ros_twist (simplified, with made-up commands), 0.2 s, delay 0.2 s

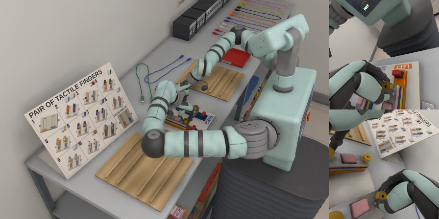R 471 -47 918, -1 0 -100, 85 52 -1, 16, tips 12 26 104, 18 54 105, 3 55 105. L 388 57 919, 0 0 -100, 69 73 0, 16, tips 14 -26 104, 18 -53 105, 3 -54 105. Base. Camera 11 926 1847, 36 -64 -68, -87 -50 1

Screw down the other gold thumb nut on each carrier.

right_twist: {linear: {x: 0.002, y: 0.001, z: 0.000}, angular: {x: 0.01, y: 0.03, z: -0.04}}
right_gripper: {position: 0.001}
right_thumb: {thumb_x: 0.000, thumb_y: 0.000, thumb_z: 0.000}
right_index: {index_x: 0.000, index_y: 0.000, index_z: 0.000}
right_middle: {middle_x: 0.000, middle_y: 0.000, middle_z: 0.000}
left_twist: {linear: {x: 0.000, y: 0.000, z: 0.000}, angular: {x: -0.02, y: 0.02, z: -0.04}}
left_gripper: {position: 0.001}
left_thumb: {thumb_x: 0.000, thumb_y: 0.000, thumb_z: 0.000}
left_index: {index_x: 0.000, index_y: 0.000, index_z: 0.000}
left_middle: {middle_x: 0.000, middle_y: 0.000, middle_z: 0.000}
cmd_vel: {linear: {x: 0.000, y: 0.000}, angular: {z: 0.00}}
